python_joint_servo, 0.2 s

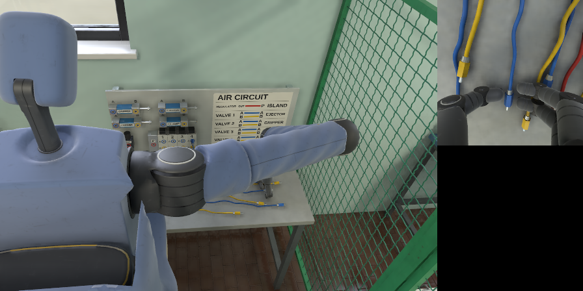R joints 73 68 -113 89 -54 -14 107, 610 -668 3, 0 -14 -99, 100 6 -1, 22, tips 0 -23 159, 15 21 158, -15 22 160. Torso joints 915. Base. Camera -428 -253 1289, 73 -11 -68, -11 -99 5
arm.servo_j([1.270, 1.179, -1.972, 1.551, -0.935, -0.238, 1.875])
arm.gripper.move(0.022)
arm.move_thumb(0.000, -0.023, 0.159)
arm.move_index(0.015, 0.021, 0.158)
arm.move_middle(-0.015, 0.022, 0.160)
torso.move(0.915)
base.move(0.000, 0.000, 0.000)

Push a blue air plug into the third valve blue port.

arm.servo_j([1.266, 1.179, -1.971, 1.547, -0.933, -0.236, 1.880])
arm.gripper.move(0.023)
arm.move_index(0.015, 0.022, 0.161)
